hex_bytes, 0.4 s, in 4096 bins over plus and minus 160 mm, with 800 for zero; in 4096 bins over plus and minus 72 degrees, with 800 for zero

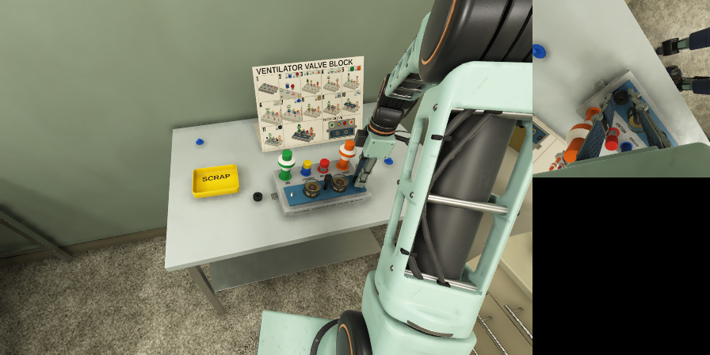R 289 536 474, 1 100 0, -16 0 -99, 28. Base. Camera 610, 0 75 66, 100 0 0

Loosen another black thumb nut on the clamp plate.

80E8087FE7FD7FC27ADEB800800800
